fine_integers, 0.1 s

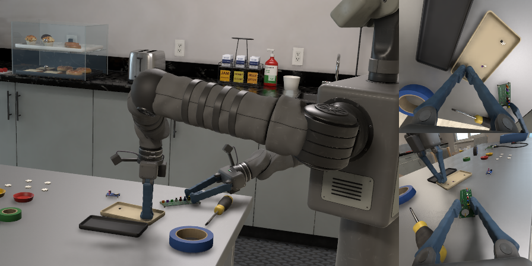R 596 -124 25, 47 82 -32, 87 -50 0, 24. L 601 83 22, 5 -2 -100, 57 -82 4, 1. Camera -397 1285 615, 56 -80 -22, -81 -58 5
59579,-12369,2484,-18748,-10846,-13475,2392,60094,8302,2192,29724,9228,622,102

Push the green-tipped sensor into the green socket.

59512,-12471,1696,-18862,-10883,-13388,2396,60504,6580,3970,29685,5085,2383,19
